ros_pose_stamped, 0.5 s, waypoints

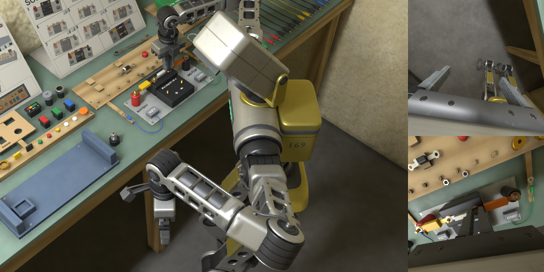R 281 -418 938, 1 0 -100, -80 -60 0, 12. L 293 312 1115, 0 0 -100, 0 -100 0, 110. Base. Camera 277 1031 2279, -6 -64 -76, -100 5 4
right_pose: {position: {x: 0.2812, y: -0.4181, z: 0.9381}, orientation: {x: -0.894, y: 0.447, z: -0.003, w: 0.001}}
right_gripper: {position: 0.0121}
left_pose: {position: {x: 0.2927, y: 0.3118, z: 1.1147}, orientation: {x: 1.000, y: 0.000, z: 0.000, w: 0.000}}
left_gripper: {position: 0.1100}
base: {forward: 0.0000, left: 0.0000, turn_left: 0.000}

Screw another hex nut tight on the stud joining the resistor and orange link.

right_pose: {position: {x: 0.2814, y: -0.4177, z: 0.9384}, orientation: {x: -0.597, y: 0.802, z: -0.001, w: 0.003}}
right_gripper: {position: 0.0000}
left_pose: {position: {x: 0.2917, y: 0.3128, z: 1.1151}, orientation: {x: 1.000, y: 0.000, z: 0.000, w: 0.000}}
base: {forward: 0.0003, left: 0.0001, turn_left: 0.001}
